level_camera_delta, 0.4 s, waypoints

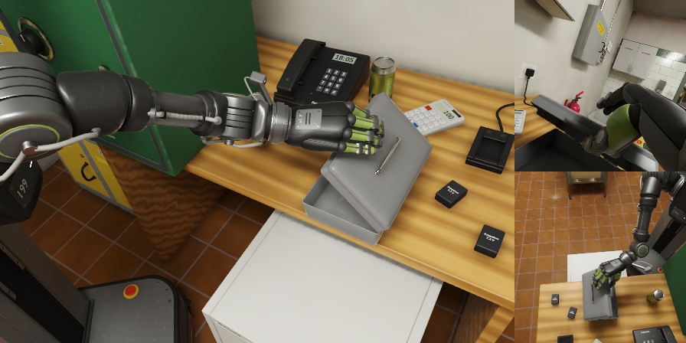R 111 497 535, 63 74 23, 77 -53 -36, 53, tips 16 15 114, 25 84 114, 6 84 114, -11 84 111, -28 85 97. Camera 665, -9 73 68, 99 12 0

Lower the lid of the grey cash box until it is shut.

R471534521483500472497t501502499i500500500m500499500r500500500l499500500
